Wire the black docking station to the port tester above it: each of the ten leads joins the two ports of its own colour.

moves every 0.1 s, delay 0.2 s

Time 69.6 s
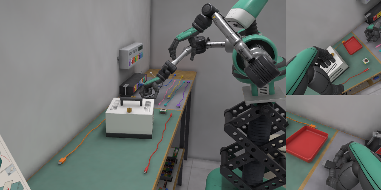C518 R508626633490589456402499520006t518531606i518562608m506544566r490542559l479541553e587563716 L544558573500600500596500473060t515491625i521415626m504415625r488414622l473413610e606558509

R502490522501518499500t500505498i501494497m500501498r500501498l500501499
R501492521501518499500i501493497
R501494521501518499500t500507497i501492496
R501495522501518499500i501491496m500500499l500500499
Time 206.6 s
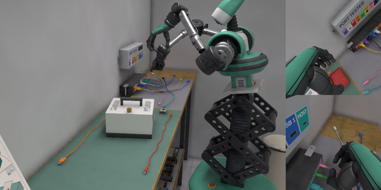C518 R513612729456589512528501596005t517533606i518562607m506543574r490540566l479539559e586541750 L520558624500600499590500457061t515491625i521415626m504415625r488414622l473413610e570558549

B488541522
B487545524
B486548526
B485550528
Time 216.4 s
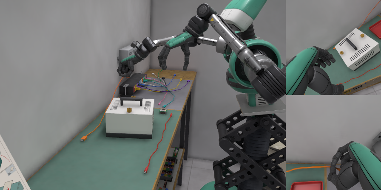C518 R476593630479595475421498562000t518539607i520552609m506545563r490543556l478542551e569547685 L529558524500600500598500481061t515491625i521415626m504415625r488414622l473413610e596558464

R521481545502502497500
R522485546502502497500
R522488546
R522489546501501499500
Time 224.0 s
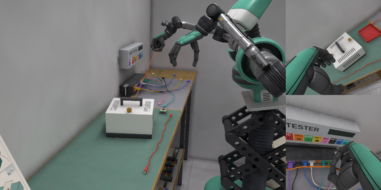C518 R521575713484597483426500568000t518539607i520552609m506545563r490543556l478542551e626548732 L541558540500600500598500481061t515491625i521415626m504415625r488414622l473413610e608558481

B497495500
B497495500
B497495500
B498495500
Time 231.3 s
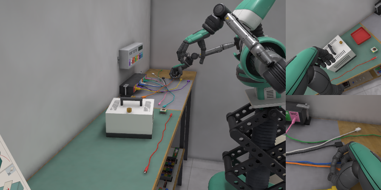C518 R557633763475590464418500558000t518539607i520552609m506545563r490543556l478542551e666562745 L550558553500600500598500481061t515491625i521415626m504415625r488414622l473413610e616559493

Rt499488500i497514499m500498509r500499506l501497506
Rt499487501i497515500m500499508r500498508l501498507
Ri499510501m500500505
Rt500497500
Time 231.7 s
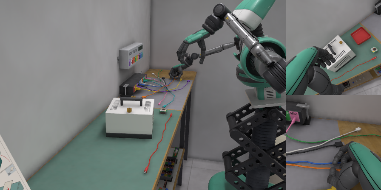C518 R557633763475590464418500558008t517530607i518563608m506543571r490541562l479539556e666562745 L550558553500600500598500480061t515491625i521415626m504415625r488414622l473413610e616559493

Rm500501502l500500502
Rr500500501l500500501
Rm500500501
R500499500
R500496499
R500492499
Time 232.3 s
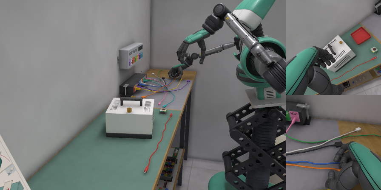C518 R557633763475590464418500558013t517527607i518567608m506544574r490540566l479539560e666562745 L550558553500600500598500480061t515491625i521415626m504415625r488414622l473413610e616559493

R500486498
R500483498
R499484498
R499489498
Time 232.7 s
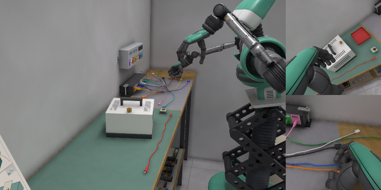C518 R556628762474590464418500558013t517527607i518567608m506544574r490540566l479539560e667561745 L550558553500600500598500481061t515491625i521415626m504415625r488414622l473413610e616559493

R499493499
hold
hold
hold
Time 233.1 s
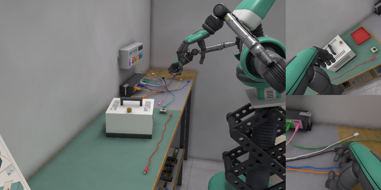C518 R556625762475590464418500558013t517527607i518567608m506544574r490540566l479539560e668561745 L550558553500600500598500480061t515491625i521415626m504415625r488414622l473413610e616559493

R499498494t500502499i500498499
R497495485t500505498i500496498m500500498r500500498l500500499
R495490472500501500500t500502499i500498499m499500500r500500499l501500500
R492486460499502500500t500504499i500496499m500500498r500500498l500500498
R490484452499502500500t500499501i500501501m500500501r500500501l500500501
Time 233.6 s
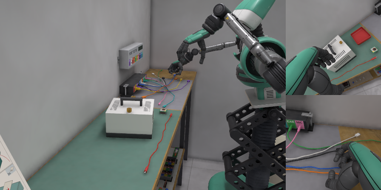C518 R555624758475590464419500558009t517530606i518565607m506544573r490540565l478539559e669561745 L550558553500600500598500481061t515491625i521415626m504415625r488414622l473413610e616559493

R488484447500502500500t501500500i500499500l500501500
R486484445500502500500t500498501i499502501l500500501
R485485445499503500500i500501501m500500501
R484488446499503500500
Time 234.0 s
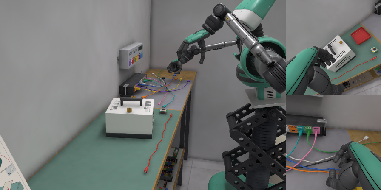C518 R551617738473590465421499561009t518530606i518564607m506543574r490540566l479539559e666560745 L550558553500600500598500481061t515491625i521415626m504415625r488414622l473413610e616559493

R482490446499503500500
R481492446
R479494446500502499500e452495500
R477498447500503499500e446493496
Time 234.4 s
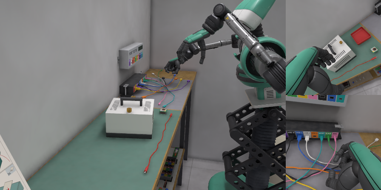C518 R543612715471589466423500564010t517529606i518566608m506543574r490540566l478539560e653560747 L550558553500600499598500481061t515491625i521415626m504415625r488414622l473413610e616559493

R474500449500503500500
R473506450500503500500
R471508451
R469511453500502500500
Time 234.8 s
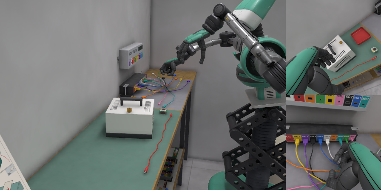C518 R533612693470590467426500567010t517529606i518566608m506543574r490540566l478539560e630558744 L550558553500600499598500481061t515491625i521415626m504415625r488414622l473413610e616559493

R468513454499503501500e446502471
R467513455499503501500
R468514456500502501500
R470518462500502500500
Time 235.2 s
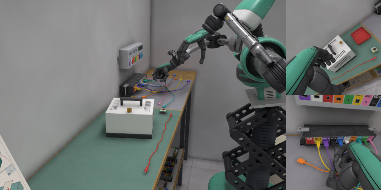C518 R520617674469589467428500570010t517529606i518566608m506543574r490540566l478539560e607559732 L550558553500600499598500481061t515491625i521415626m504415625r488414622l473413610e616559493

R474521470500502500500
R483520483
R491516495
R497509501500500501500
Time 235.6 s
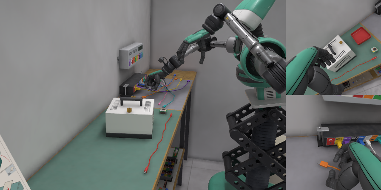C518 R508624659468589468430501571010t517529606i518566608m506543574r490540566l478539560e594564719 L550558552500600499598500481061t515491625i521415626m504415625r488414622l473413610e616559493

hold
hold
hold
R499502503t500502500i500497500
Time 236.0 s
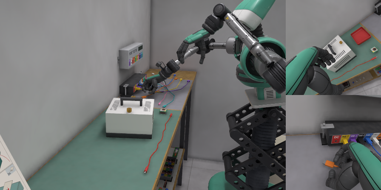C518 R506628659468589468430500572010t517529606i518566608m506543574r490540566l478539560e594565718 L550558553500600500598500480061t515491625i521415626m504415625r488414622l473413610e616559493

R498505507t500503499i500496499
R497510511501499499500t500502500i500498500
R497513513t501503499i501496498m500500499r500500499
R497512510t501508497i501493496m500500497r500500497l501500497
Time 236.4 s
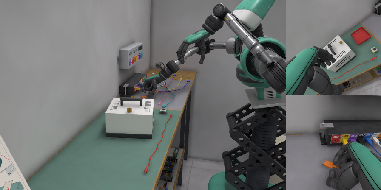C518 R505630661468589468430500571007t517531606i518563608m506543574r490540566l478539560e594566719 L550558553500600500598500481061t515491625i521415626m504415625r488414622l473413610e616559493

R499510504t500499500i500499500m500501500r500500501l501500500
R500509501t499498501m500500501r500500501
R500507500t499496502i499504502r500500502
R500503500i500502501r500500501
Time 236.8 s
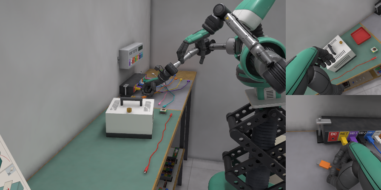C518 R505635663469590469429500571004t518533605i518560607m506544573r490540566l479539559e595568719 L550558553500600500598500481061t515491625i521415626m504415625r488414622l473413610e616559493

hold
Rt500499501
R500501500
Rt500502501i500498501
Rt500504500i500495500
hold
Rt500503500i500495500
Ri501495500
